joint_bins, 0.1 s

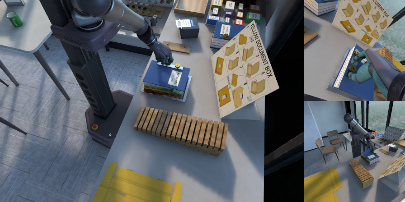R joints 37 60 52 137 36 -51 -62, 409 87 109, 0 0 -100, 99 13 0, 30, tips 15 24 124, 24 69 126, 7 70 125, -10 40 66, -21 39 59. Torso joints 891. Base. Camera 708 -597 882, -26 47 -84, 89 45 -2

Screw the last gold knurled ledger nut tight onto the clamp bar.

127 128 128 128 130 127 129 55 128 130 128 128 125 128 128 126 128 128 128 128 128 128 128 128 128 128 128
